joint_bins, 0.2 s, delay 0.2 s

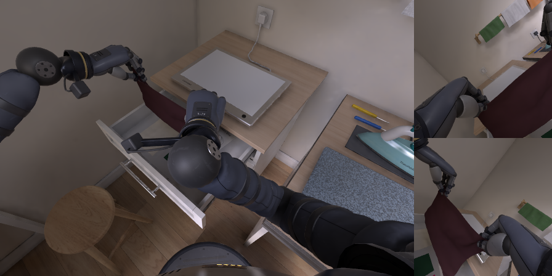R joints 30 -2 -58 133 -41 -115 41, 440 -17 1012, 48 -8 -87, 86 -15 49, 0, tips 16 45 124, 22 52 126, 3 48 124, -13 47 122, -27 49 109. L joints 51 50 -44 103 85 -43 -17, 599 142 1011, 31 -38 -87, -55 68 -49, 0, tips 11 -45 124, 21 -50 126, 1 -52 127, -13 -47 121, -27 -49 109. Torso joints 670. Base. Head -5 55. Camera 122 -6 1371, 57 -5 -82, -9 -100 0

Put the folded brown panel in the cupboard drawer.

124 129 123 126 125 131 133 0 128 128 128 128 128 128 128 128 128 128 128 128 128 128 128 123 130 128 129 128 131 126 0 128 128 128 128 128 128 128 128 128 128 128 128 128 128 128 128 128 128 128 128 128
